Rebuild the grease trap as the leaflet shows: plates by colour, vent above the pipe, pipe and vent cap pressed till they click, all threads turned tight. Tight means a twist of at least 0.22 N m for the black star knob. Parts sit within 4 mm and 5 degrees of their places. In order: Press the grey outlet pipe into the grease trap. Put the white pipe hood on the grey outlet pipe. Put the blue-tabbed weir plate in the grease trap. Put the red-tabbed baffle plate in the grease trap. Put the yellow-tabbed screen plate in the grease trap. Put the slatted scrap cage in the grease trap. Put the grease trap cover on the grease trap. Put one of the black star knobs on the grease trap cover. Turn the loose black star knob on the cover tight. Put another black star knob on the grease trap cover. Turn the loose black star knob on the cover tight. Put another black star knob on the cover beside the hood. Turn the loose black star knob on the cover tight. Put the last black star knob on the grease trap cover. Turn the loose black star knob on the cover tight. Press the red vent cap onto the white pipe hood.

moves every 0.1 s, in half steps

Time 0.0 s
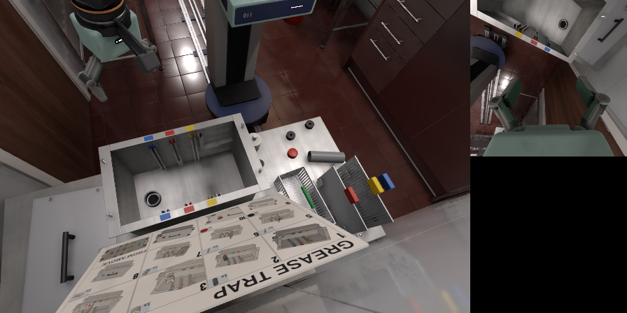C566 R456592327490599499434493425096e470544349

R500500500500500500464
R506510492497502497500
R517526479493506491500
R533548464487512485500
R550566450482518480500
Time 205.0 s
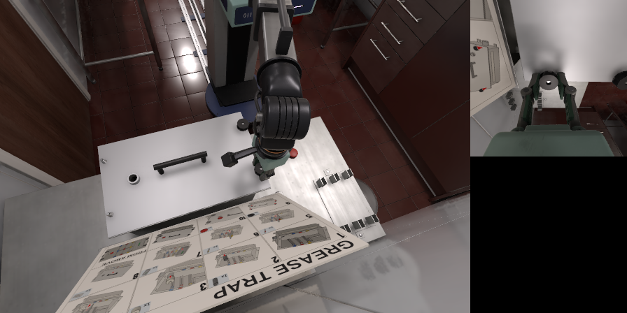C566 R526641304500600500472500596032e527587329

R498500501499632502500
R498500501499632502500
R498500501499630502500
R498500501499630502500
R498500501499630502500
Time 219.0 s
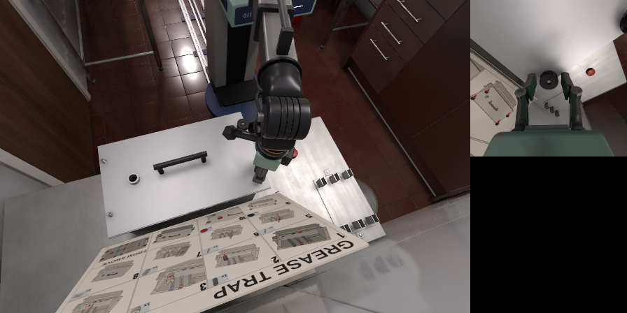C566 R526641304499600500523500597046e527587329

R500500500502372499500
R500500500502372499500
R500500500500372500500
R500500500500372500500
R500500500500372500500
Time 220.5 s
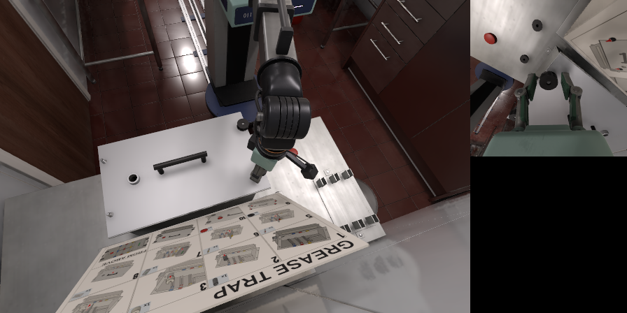C566 R526641304499600500455499411046e527587329

R500500500502372501500
R500500500502380499500
R500500500500418500500
R500500500500466500460
R500500500500532500460
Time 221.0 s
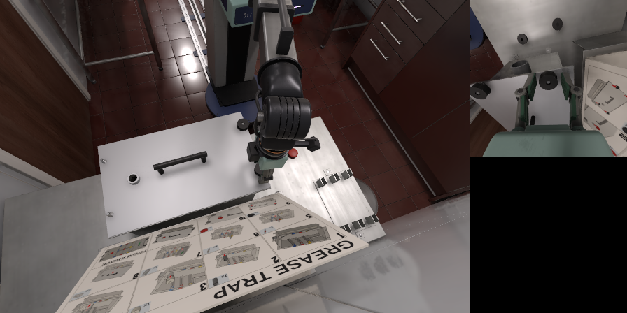C566 R526641304499600500515500401045e527587329

R500500500500584500460
R500500500498616501460
R500500500498626501500
R500500500498630501500
R500500500498630501500
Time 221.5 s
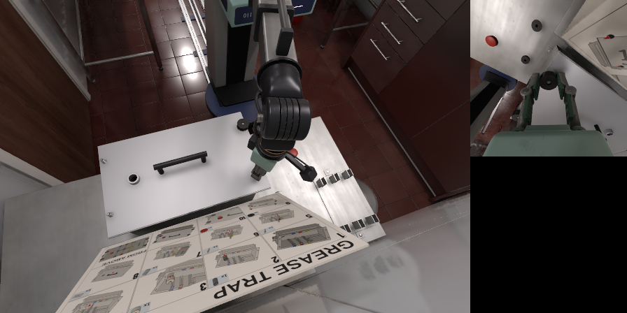C566 R526641304499600501435500424032e527587329

R500500500496630501500
R500500500496630501500
R500500500496630501500
R500500500497630503500
R500500500499630502500
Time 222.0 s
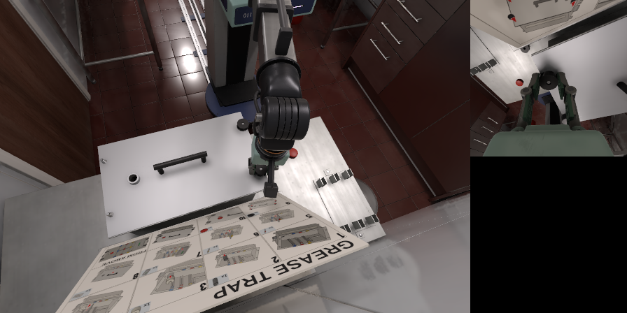C566 R526641304500600500400500502032e526587329

R500500500499630502500
R500500500499630502500
R500500500499630502500
R500500500499630502500
R500500500498630501500
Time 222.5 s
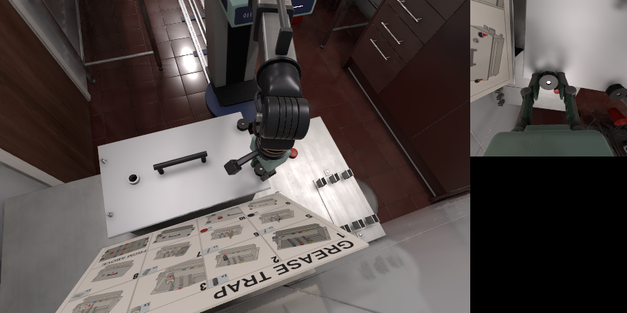C566 R526641304499600500454500589032e527587329

R500500500498630501500
R500500500498630501500
R502500499498630501500
R502500499498630501500
R502500499498630501500
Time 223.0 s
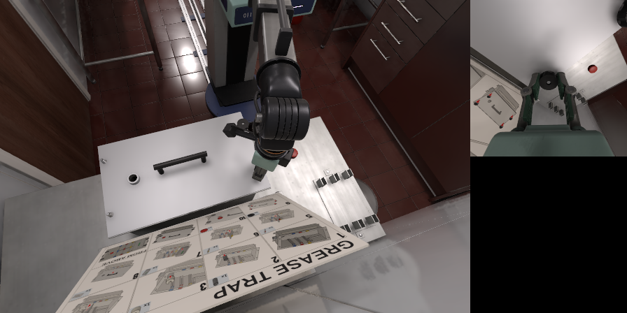C566 R526641304500600501548500588032e526587329

R500500500497630503500
R500500500497630503500
R500500500497624503500
R500500500497588503500
R502498499499546502500
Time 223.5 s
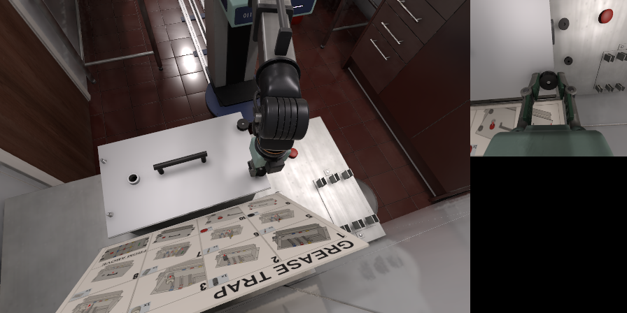C566 R526641304500600500597500522032e526587329

hold
hold
hold
R500498500499490502514
R500498500499476502500
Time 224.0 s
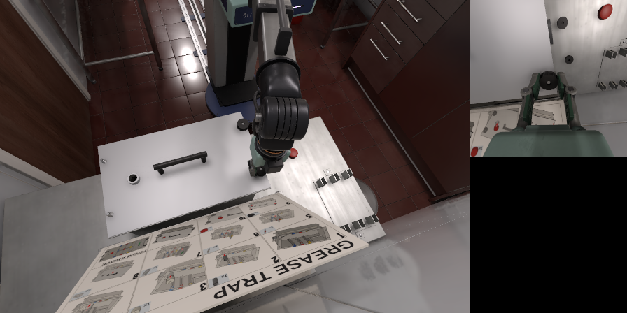C566 R526641304500600500598500522034e526587329

R500498500499442502500
R500500500501408502500
R500502500501384502500
R500502500502374501500
R500500500502372499500
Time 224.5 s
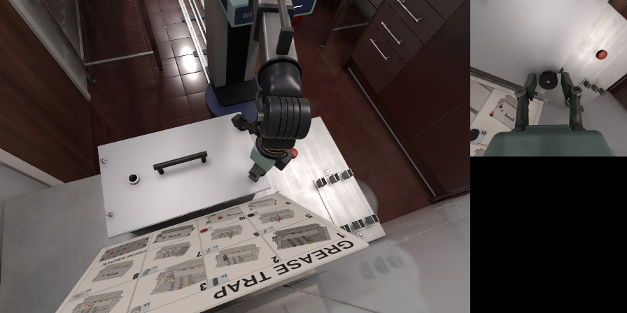C566 R526641304499600500558501582046e527587329

R500500500502372499500
R500500500500372500500
R500500500500372500500
R500500500502372499500
R500500500502372501500
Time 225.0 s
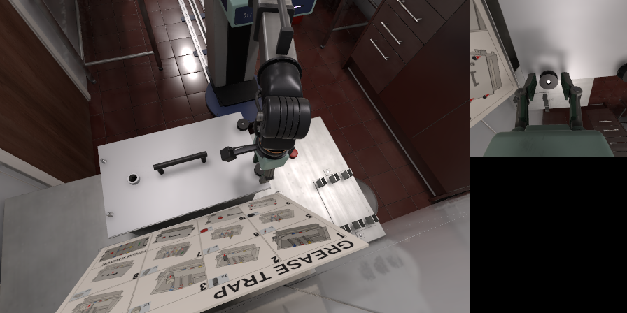C566 R526641304499600500475500597046e527587329

R500500500502372501500
R500500500500372500500
R500500500502372499500
R500500500502372499500
R500500500502370499500
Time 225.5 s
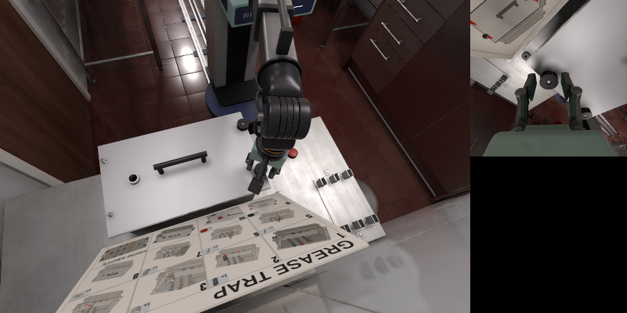C566 R526641304499600500403499525046e527587329

R500500500502370499500
R500500500500372500500
R500500500500372500500
R500500500501372502500
R500500500502372501500
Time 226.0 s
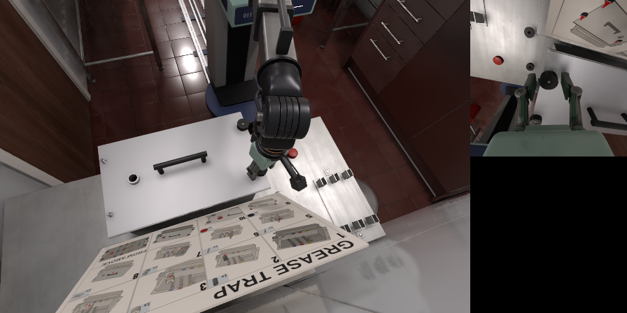C566 R526641304499600500425499434046e527587329

R500500500502372501500
R500500500502372499500
R500500500502372499500
R500500500500380500500
R500500500500416500500
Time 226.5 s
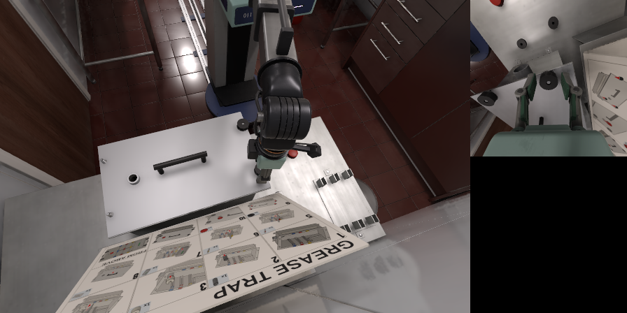C566 R526641304499600500508500400046e527587329

R498500501500466500460
R498500501500532500460
R500500500500584500460
R500500500500614500467
R500500500498626501500
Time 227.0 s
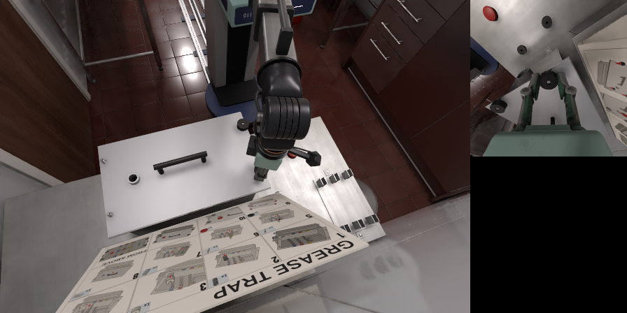C566 R526641304499600500469500405032e527587329

R500500500498628501500
R500500500498628501500
R500500500498628501500
R500500500498628501500
R500500500496628501500
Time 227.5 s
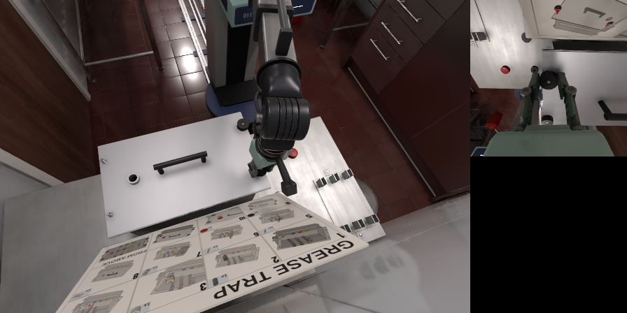C566 R526641304499600501408500462032e527587329

R500500500496630501500
R500500500499630502500
R500500500498628501500
R500500500498628501500
R500500500498628501500
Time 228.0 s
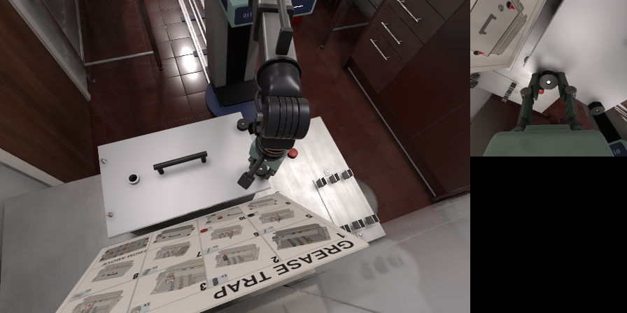C566 R526641304499600500422499563032e527587329

R500500500498630501500
R500500500498630501500
R500500500498628501500
R500500500498628501500
R500500500498628501500
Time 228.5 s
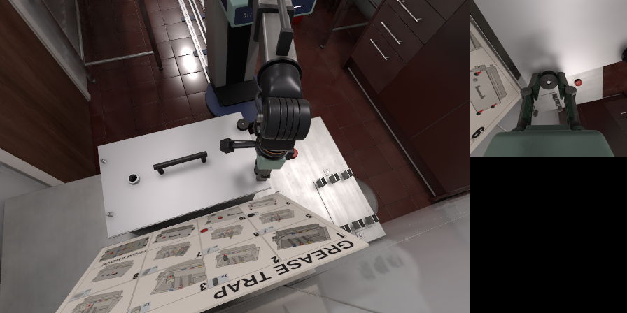C566 R526641304499600501507499600032e527587329

R500500500498630501500
R500500500496630501500
R500500500496624501500
R501500502496588501500
R501500502499548502500
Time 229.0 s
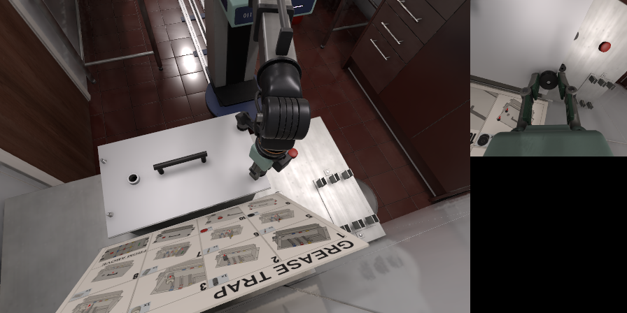C566 R526641304499600500577501563033e527587329

R501500502500520500500
hold
hold
R500500500500504500519
hold
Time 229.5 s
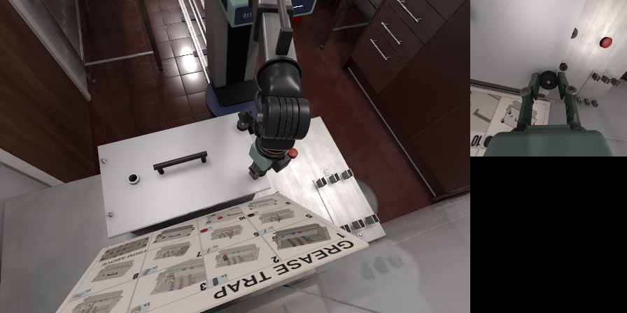C566 R526641304499600500580501560033e527587329

hold
hold
R500496500
R500478500
R501456502500498500500
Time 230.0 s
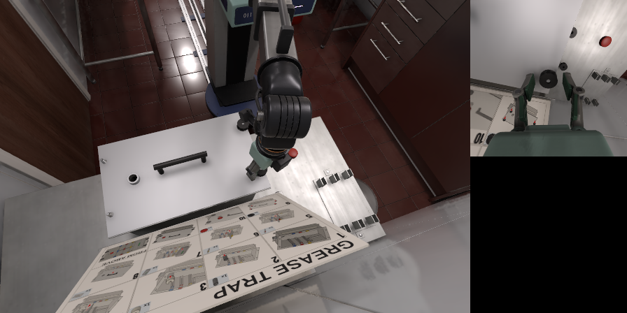C566 R526639304499600500581501559052e527586329

R503442512501488502500
R507440523501476502500
R513458532501466504500
R517478537503460503500
R525498537504456505500
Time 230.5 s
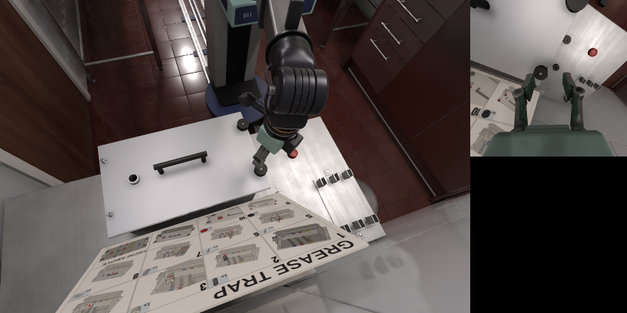C566 R528630310497600500567502575052e529577334

R533508536504456505500
R539514535504456505500
R541518534504456507500
R536526533504456507500
R532538532504454507500
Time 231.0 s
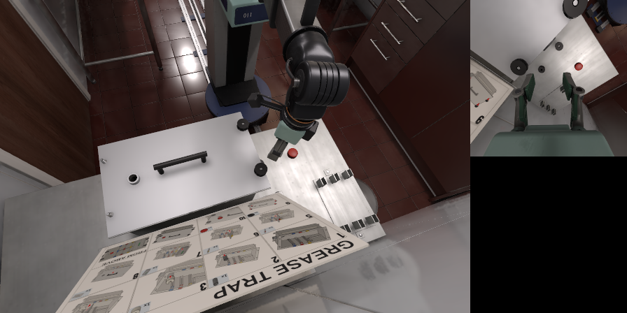C566 R536633317492600501541502591052e538580341

R521552529504454507500
R512566528504456507500
R503580526502456506500
R493594525502456506500
R488602524502456506500
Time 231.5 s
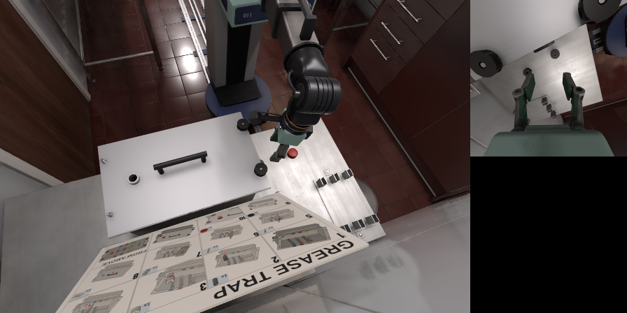C566 R538651323486599500504501600052e543594348

R488606522502456506500
R488604522500456506500
R488600522500458506500
R488584518500464506500
R491562513499474504500
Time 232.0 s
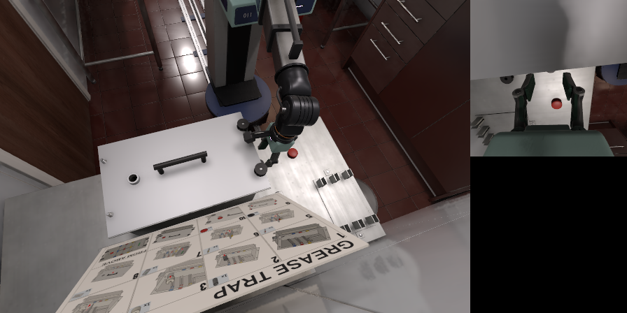C566 R535672328483598495474500596052e542613355

R494538508499484502500
R497518505501492502500
R499508502
hold
hold
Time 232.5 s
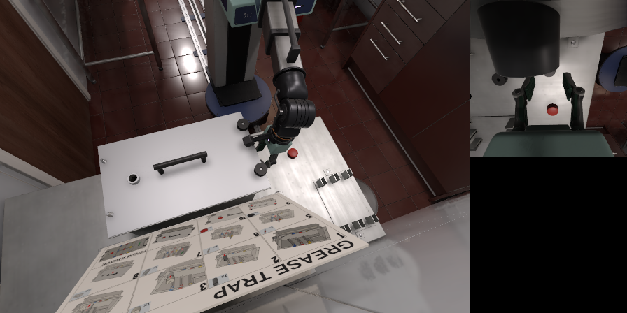C566 R534676329482598494469500595052e542617357

hold
hold
hold
hold
R500502500
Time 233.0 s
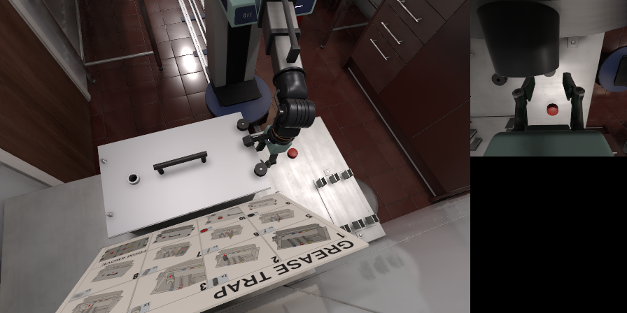C566 R534676329482598494469500595052e542617357

hold
hold
hold
R499518498
R498536499
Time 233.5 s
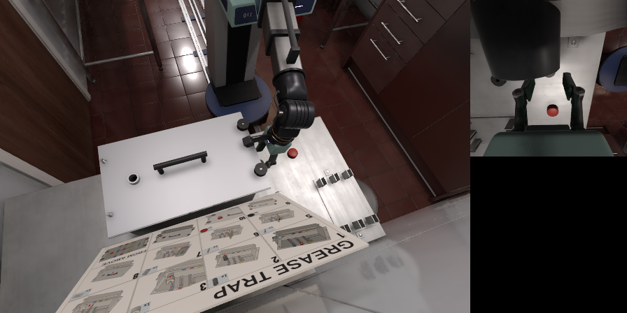C566 R534677329482598494469500595052e542618357

R498550499499498498500
R496554499
R496550499
R498542499498500501500
R498528499
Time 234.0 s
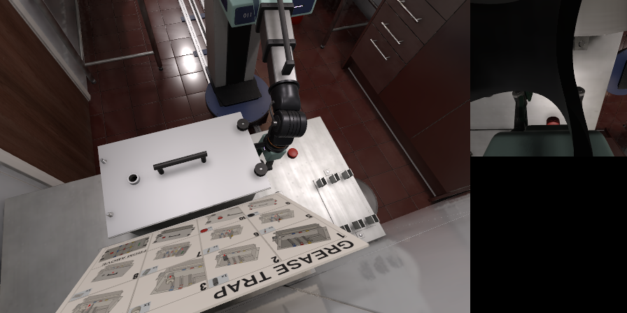C566 R534688328482598494468500595052e541627356

R500518500
hold
hold
R500500500
R500500500500500500460
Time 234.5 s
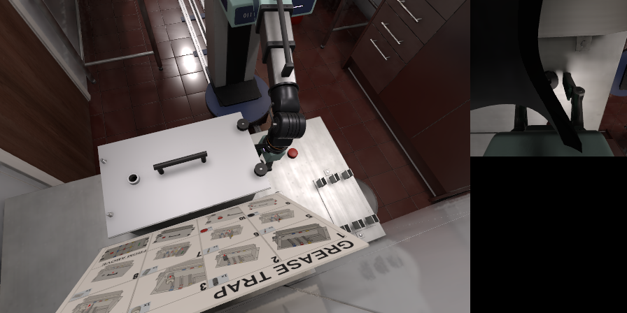C566 R534689328482598493468501595052e541629357

R500500500500500500460
R500500500500500500460
R500500500500500500460
R500500500500500500490
R500500500500500500490
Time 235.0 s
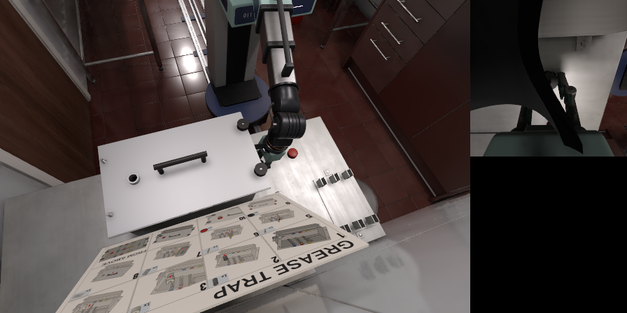C566 R534689328482598493468501595032e541629357

R500500500500500500490
hold
hold
hold
hold
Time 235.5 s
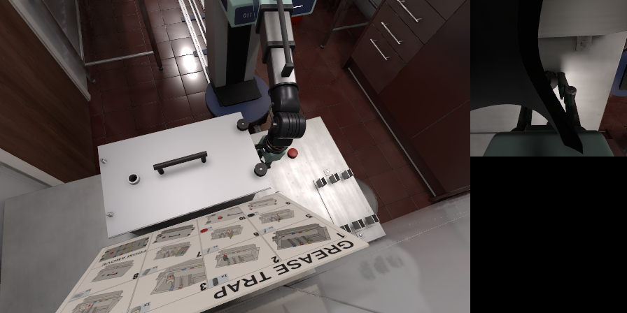C566 R534689328482598493468501595032e541629357

R500476500
R500448500500498500500
R500418500500490500500
R504400501499482498500
R506392500498470499500
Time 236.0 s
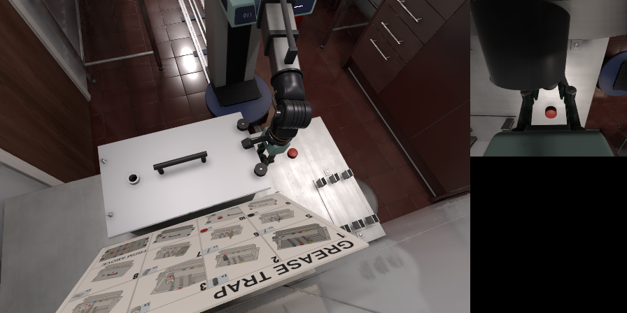C566 R534678328483598492463501593032e541619357

R508392500497460497500
R510396499495454497500
R510398499495452497500
R508400498497450497500
R500402494497450497500
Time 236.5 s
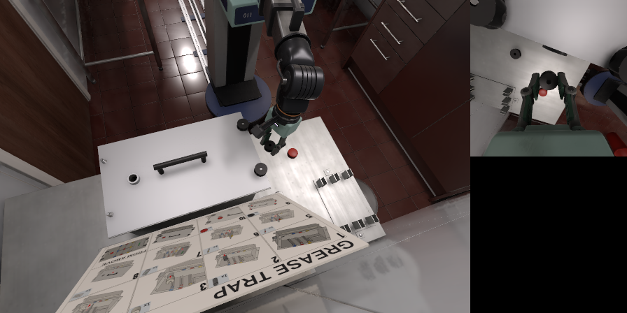C566 R536652328490598484432505574032e540599362

R492406486499452496500
R484412480499452496500
R473418470499452496500
R461426463499452498500
R445434453499452498500
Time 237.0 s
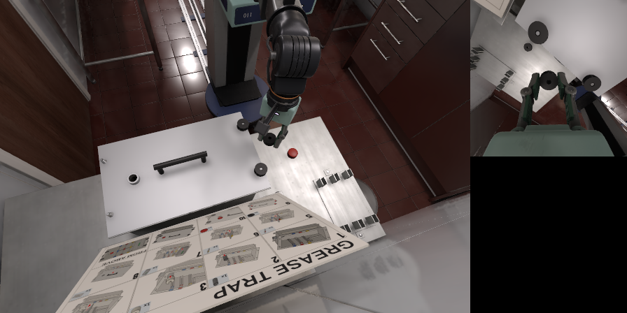C566 R532635323498598481412507548032e532583359

R435442446502452499500
R421448435502452499500
R409454428502452501500
R401458422502450501500
R396462419501450502500
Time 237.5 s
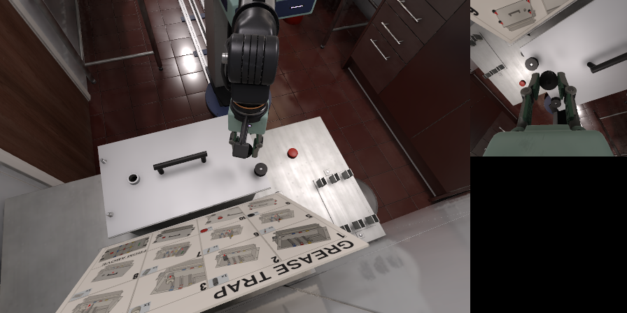C566 R512623307505599484401507509032e514573343

R396464417501452502500
R394466420501452504500
R393470422501452504500
R392476429501452504500
R390486435499452502500
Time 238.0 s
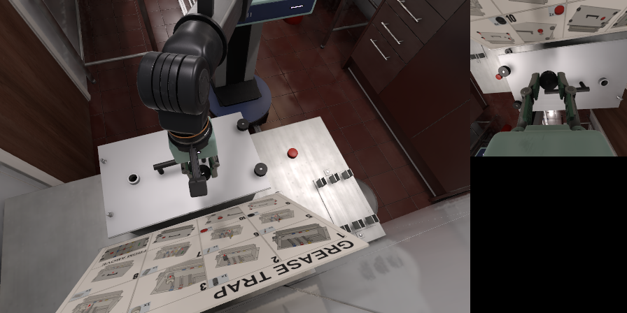C566 R489616290509599487404505473032e492566323

R390494442499452502500
R388506451497452503500
R386514457497452503500
R384524466494452502500
R382530471494452502500
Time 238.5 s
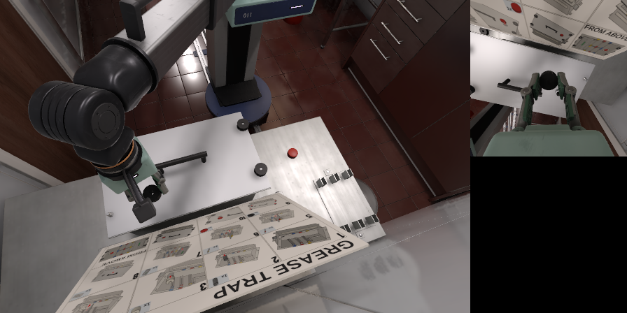C566 R464619280512599489420503440032e468567311

R381536476494452502500
R383540477494452500500
R391544481496456499500
R402546484496462499500
R432550488498474501500
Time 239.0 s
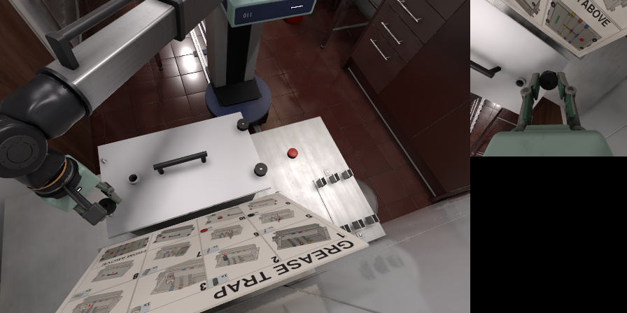C566 R440628276516598490444501417032e443574305

R463548494498484501500
R487536497
R496522499
hold
R500502500
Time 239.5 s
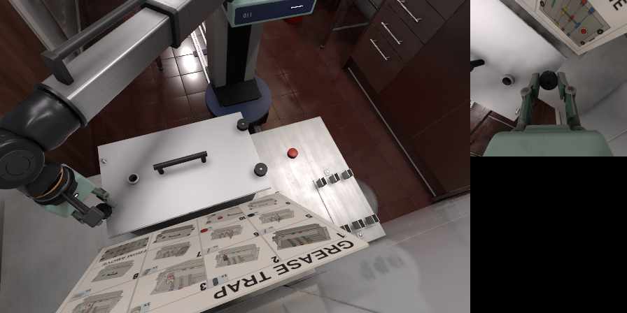C566 R437634275517598490448500415032e439581303

hold
hold
R500508500
R500516500501500502500
R500524500
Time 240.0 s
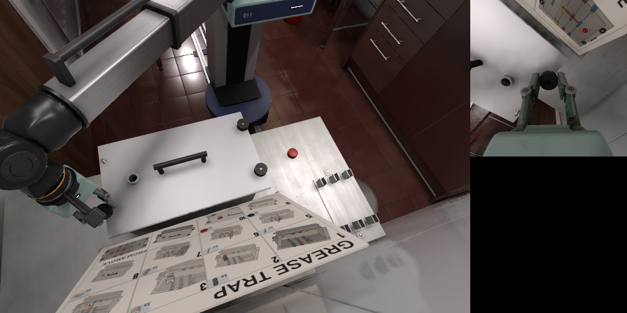C566 R437636275516598490448500415032e439582303

R500526500
R500520500
hold
hold
R500506500
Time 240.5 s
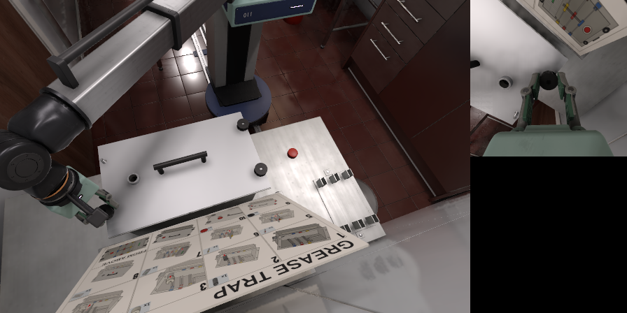C566 R437637275516598489448499415032e439584303

R500498500
R500490500
R500484500
R500482500
hold
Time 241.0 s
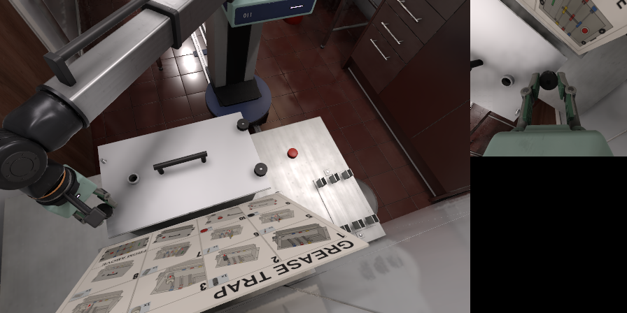C566 R437635275516598490448500415032e439582303

hold
hold
hold
R502506499
R501514498498500501500
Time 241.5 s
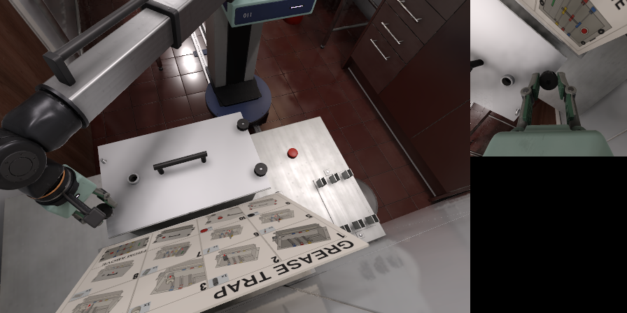C566 R437635275516598490448500415032e439581303

R501522498
R500526500
R500520500
hold
hold
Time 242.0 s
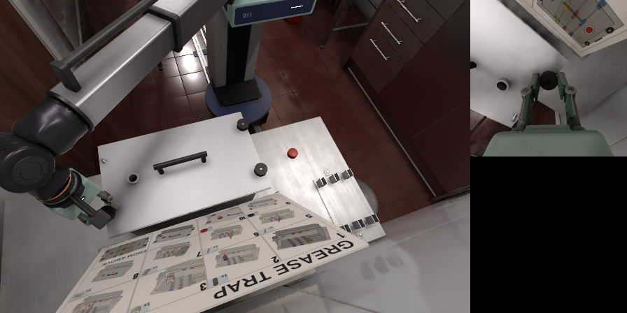C566 R438639275515598489448499415032e439585303

hold
R500506500
R500510500
R500510500
R500506500500500500516
